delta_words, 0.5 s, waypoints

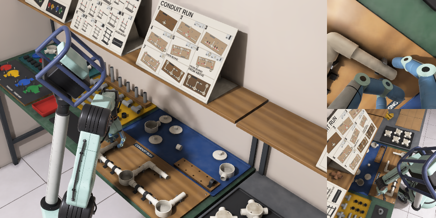R -234 1260 1474, -1 100 -2, 69 2 73, 40, tips 0 27 107, 25 15 147, -25 14 147. Base. Camera 1294, 0 58 81, 100 0 0

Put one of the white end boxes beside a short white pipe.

R right 13 up 27 near 4 ccw 2 tipright 1 open 30t500432539i514508500m486508500 B500500500
